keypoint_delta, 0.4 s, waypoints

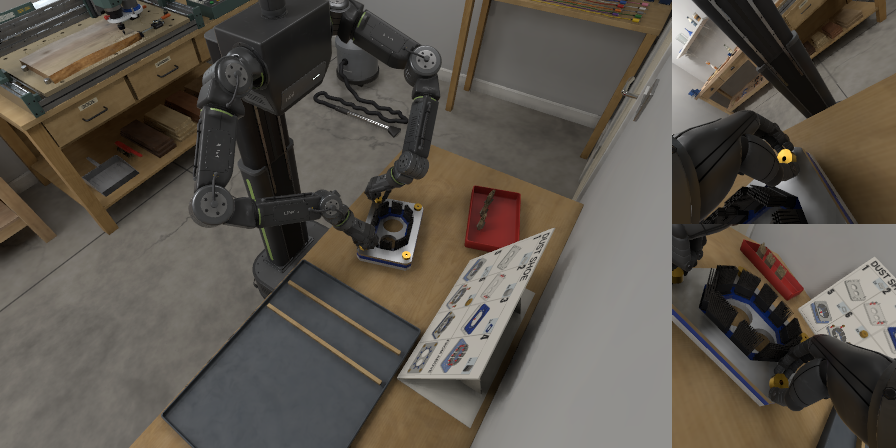R 32 968 708, 0 100 0, 98 0 -18, 17, tips 12 24 104, 20 52 105, 5 55 106, -8 36 47, -18 35 43. L 89 971 893, 0 100 0, 95 0 -32, 16, tips 14 -25 104, 20 -52 105, 5 -55 105, -9 -36 47, -18 -35 43. Base. Camera 1873, -4 78 63, 100 5 0

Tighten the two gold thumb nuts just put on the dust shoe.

R499490500494500497507500504t500497500i500503500m500504500r500500500l500500500 L498488499508501503494501498t500503500i500498500m500496500r500500500l501501501 B500500500
